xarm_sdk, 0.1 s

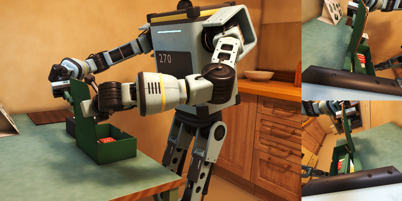R 528 -46 989, -5 90 -43, 100 1 -9, 11. L 526 135 979, -6 -90 -43, -99 1 11, 6. Base. Camera 849 1014 1205, -53 -83 -19, -84 54 2
right.set_servo_cartesian([528.1, -46.2, 988.5, -167.8, -63.8, 79.7])
right.set_gripper_position(85)
left.set_servo_cartesian([525.8, 134.7, 978.8, 165.9, -63.8, -78.0])
left.set_gripper_position(47)
base.move(0.0, 0.0, 0.0)

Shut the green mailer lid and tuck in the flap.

right.set_servo_cartesian([531.8, -74.1, 1000.5, -167.8, -63.8, 79.7])
right.set_gripper_position(81)
left.set_servo_cartesian([526.1, 137.1, 978.5, 165.8, -63.8, -77.6])
left.set_gripper_position(0)
